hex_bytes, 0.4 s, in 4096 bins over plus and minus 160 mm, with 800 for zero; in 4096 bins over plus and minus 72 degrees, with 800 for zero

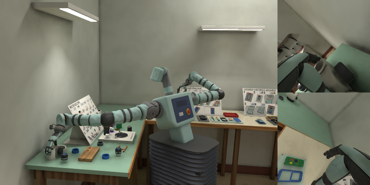R 423 390 2191, 0 100 0, -78 0 63, 81, tips 13 -10 103, 18 89 104, 3 90 105. L -497 591 1299, -3 98 -18, 11 18 98, 81, tips 14 10 103, 19 -90 103, 3 -84 106. Base. Camera 631, 0 17 98, 100 -2 0

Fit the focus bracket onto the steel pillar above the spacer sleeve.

80E8047FA8008008000008008008008008008008008008006D36BA696800800800220800800800800800800800800800800800800
